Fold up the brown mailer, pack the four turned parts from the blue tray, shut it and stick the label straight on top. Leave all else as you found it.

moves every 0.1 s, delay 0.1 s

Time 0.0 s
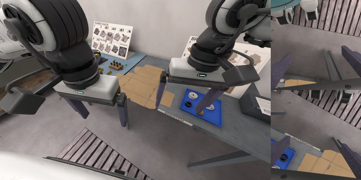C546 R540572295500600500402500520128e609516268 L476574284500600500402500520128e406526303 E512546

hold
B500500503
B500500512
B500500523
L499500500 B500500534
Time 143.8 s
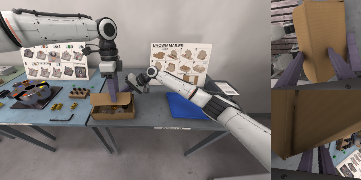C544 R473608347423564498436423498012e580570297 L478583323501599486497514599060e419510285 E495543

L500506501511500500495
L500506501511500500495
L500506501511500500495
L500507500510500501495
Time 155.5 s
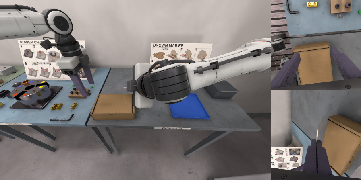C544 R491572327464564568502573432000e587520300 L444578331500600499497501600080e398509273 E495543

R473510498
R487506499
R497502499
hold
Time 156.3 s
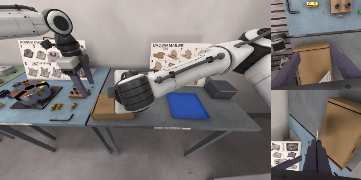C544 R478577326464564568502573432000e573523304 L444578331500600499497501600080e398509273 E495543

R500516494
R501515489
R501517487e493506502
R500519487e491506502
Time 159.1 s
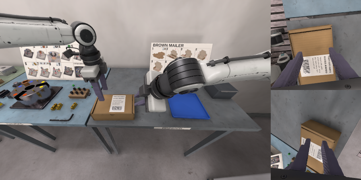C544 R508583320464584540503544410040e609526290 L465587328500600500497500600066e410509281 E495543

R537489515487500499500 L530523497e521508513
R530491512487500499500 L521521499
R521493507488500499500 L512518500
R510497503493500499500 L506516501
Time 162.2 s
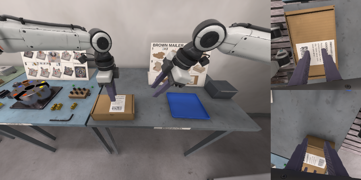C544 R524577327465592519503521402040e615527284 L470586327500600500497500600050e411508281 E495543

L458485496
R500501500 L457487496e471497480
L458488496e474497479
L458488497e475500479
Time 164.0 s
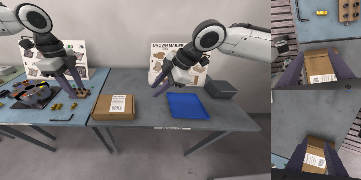C544 R524578327465592519503521402040e616527284 L436576323500600500497500600060e389508264 E495543

done
